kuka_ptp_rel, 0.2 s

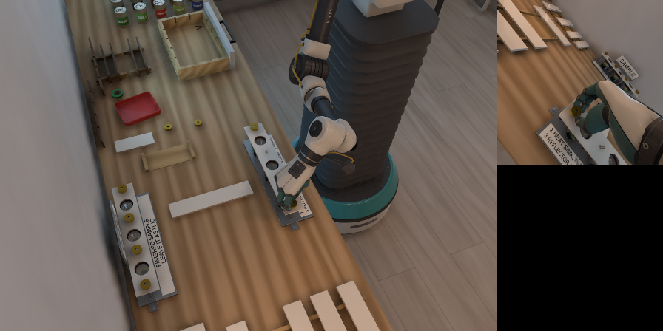R joints 23 26 77 -12 -82 62, 494 -521 88, 1 -5 -100, 36 -93 5, 11, tips 8 34 123, 24 63 125, 6 57 123, -10 43 56, -22 42 51. Torso joints 407. Base. Camera 1090 -861 1158, -56 20 -80, 34 94 0

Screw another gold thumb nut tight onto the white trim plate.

GRIP(0.5)
SET_thumb({thumb_x -8.9, thumb_y -9.7, thumb_z 4.1})
SET_index({index_x 0.7, index_y 7.8, index_z 3.1})
SET_middle({middle_x 0.1, middle_y 1.8, middle_z 0.1})
